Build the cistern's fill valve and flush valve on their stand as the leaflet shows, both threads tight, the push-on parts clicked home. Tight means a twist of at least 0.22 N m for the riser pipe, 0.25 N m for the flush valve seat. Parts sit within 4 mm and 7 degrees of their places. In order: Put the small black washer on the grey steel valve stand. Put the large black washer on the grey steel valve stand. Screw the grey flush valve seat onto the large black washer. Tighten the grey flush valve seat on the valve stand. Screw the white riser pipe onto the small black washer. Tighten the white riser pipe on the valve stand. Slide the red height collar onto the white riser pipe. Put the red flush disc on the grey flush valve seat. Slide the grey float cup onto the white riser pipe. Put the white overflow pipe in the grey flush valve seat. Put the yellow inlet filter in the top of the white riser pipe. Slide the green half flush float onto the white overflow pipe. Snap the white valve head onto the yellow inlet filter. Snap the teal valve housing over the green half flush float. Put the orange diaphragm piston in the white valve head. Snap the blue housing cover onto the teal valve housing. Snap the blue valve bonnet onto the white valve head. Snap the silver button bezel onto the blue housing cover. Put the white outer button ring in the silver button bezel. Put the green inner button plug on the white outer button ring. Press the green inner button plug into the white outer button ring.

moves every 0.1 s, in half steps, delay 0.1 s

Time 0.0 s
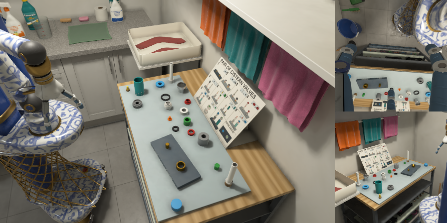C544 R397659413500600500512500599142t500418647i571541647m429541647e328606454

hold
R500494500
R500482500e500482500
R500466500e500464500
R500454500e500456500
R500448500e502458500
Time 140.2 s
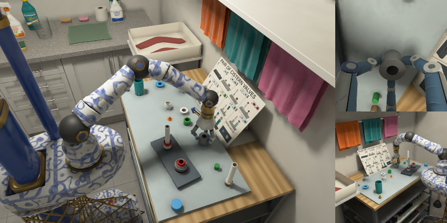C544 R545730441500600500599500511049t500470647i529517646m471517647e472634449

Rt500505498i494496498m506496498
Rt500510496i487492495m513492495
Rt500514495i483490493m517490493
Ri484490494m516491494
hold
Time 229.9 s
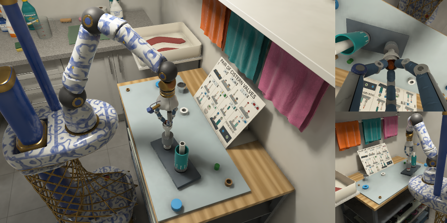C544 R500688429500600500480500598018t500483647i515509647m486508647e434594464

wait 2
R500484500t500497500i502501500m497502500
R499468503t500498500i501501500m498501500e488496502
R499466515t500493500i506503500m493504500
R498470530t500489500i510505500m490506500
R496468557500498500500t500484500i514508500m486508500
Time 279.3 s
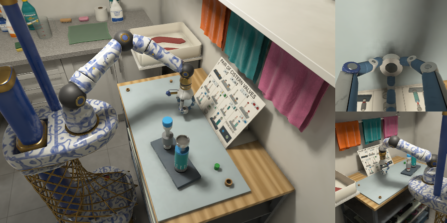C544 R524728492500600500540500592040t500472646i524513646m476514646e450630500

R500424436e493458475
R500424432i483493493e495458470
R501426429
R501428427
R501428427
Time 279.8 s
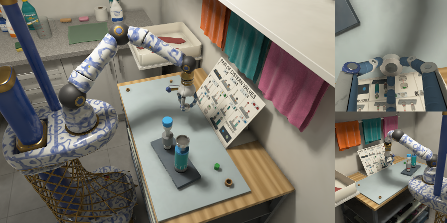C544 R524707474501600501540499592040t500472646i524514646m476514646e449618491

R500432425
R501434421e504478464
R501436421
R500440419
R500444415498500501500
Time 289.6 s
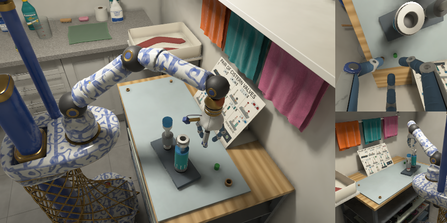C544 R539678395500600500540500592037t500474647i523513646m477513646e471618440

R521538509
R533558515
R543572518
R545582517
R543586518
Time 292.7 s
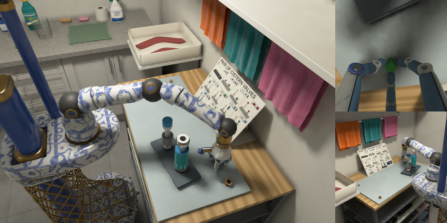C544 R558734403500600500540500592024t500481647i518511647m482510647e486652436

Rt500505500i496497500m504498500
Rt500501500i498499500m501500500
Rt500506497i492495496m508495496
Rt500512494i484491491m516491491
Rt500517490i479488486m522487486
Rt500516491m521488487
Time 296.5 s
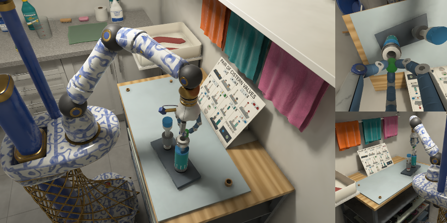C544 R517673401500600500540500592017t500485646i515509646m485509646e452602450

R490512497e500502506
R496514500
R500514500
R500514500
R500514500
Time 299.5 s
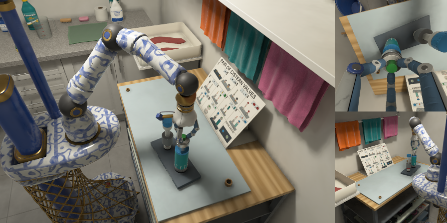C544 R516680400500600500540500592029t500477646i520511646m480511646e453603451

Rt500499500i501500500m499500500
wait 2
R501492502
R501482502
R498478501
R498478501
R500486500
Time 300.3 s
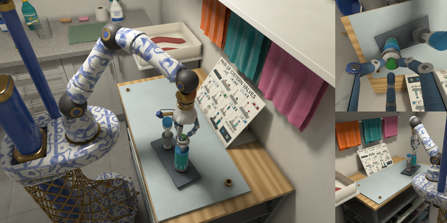C544 R515676401500600500539500592030t500477646i520511646m480511646e452602450

hold
hold
Rt500501500i498499500m502499500
Rt500503500i496498500m504498500
Rt500503501m504498500
Rt500503501i496498500m504498500
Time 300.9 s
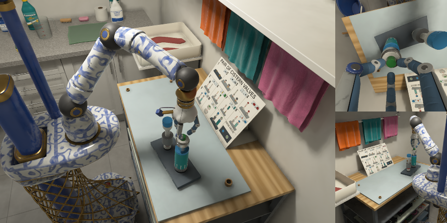C544 R516675401500600500540500592025t500479646i518510646m482510647e452602450

Rt500504500i496498500m504498500
Rt500505500i496498500m504498500
Rt500505500i496498500m504498500
Rt500505500i496498500m504497500
Rt500505500i496498500m504497500
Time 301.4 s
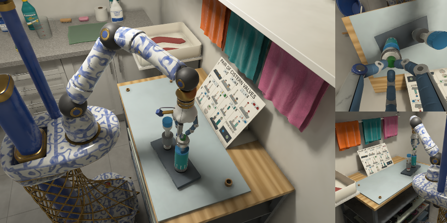C544 R516675401500600500540500592013t500486647i512507646m487507647e452602450

Rt500505500i496497500m505497500
Rt500505500i496497500m505498500
Rt500505500i496497500m505498500
R500500500t500505500i496498500m505497500
R500506500t500503499i496498498m505497498
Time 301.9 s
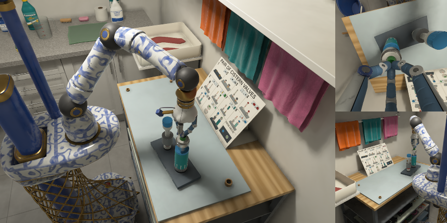C544 R516675401500600500540500592001t500492647i508504647m493504648e452602450

R500512500t500505497i494496496m507496496e507506506
R500516500t500506497i493496496m507496496
R500518500
R500524500t500511495i486492492m513492492
R500528500t500517490i479488485m521488485
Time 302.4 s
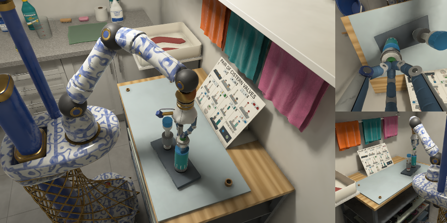C544 R516678400500600500540500592000t500493647i507504647m494504647e453603451

R498526501t500519489i477487483m523486483
R498526501
R501528502
R501532502
hold
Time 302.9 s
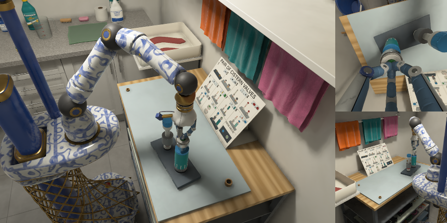C544 R515680400501600499540500592000t500495646i506504646m495504646e453603451

Ri478487484
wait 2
R501516502
R501502502
R498488501
R492474503t500517489m522487483e491494503
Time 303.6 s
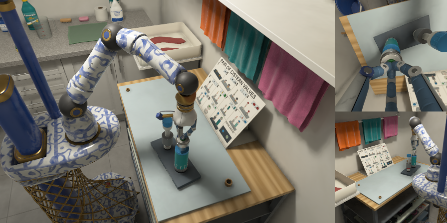C544 R515679401500600500540500592000t500495647i506504647m495504647e452603451

R479462506t500506494i489493491m511493490
R464458511t500484500i510506499m489505499
R448456515t500475500i525515500m474514500
R438456517t500472501i526516501m474515501
R430460519t500481500i519511501e419460500
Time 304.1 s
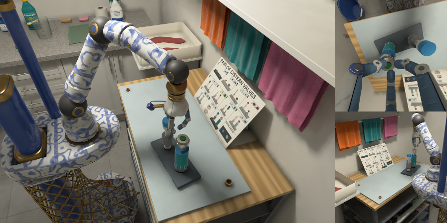C544 R504667404501600500540500592040t500471647i524514646m476514646e439594451

R427468521e411462497
R423478522e406466488
R425486521e413478496
R432494519501500502500
R446498516
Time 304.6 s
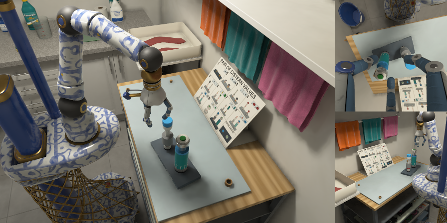C544 R484662409501600500540500592059t500462646i532519646m468518646e416587452

R460498513
R471498509
R482498504
R490498502
R494500502
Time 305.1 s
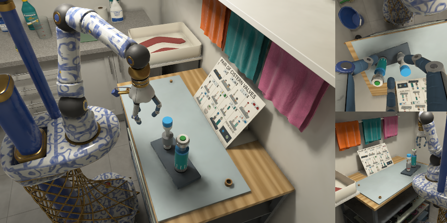C544 R477662411500600500540500592059t500462646i533519646m468518646e412589459

hold
hold
hold
hold
hold
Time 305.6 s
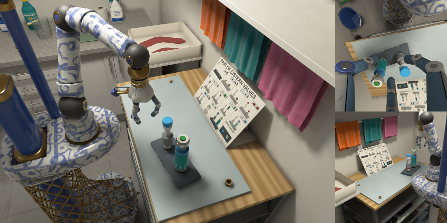C544 R477662411500600500540500592059t500462646i533519646m468518646e412589460

hold
hold
hold
hold
hold
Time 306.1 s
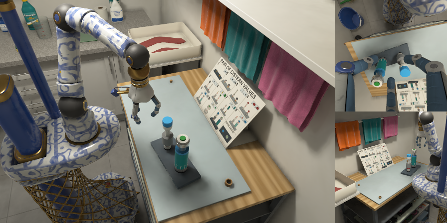C544 R477662411500600500540500592059t500462646i533519646m468518646e412589460

done
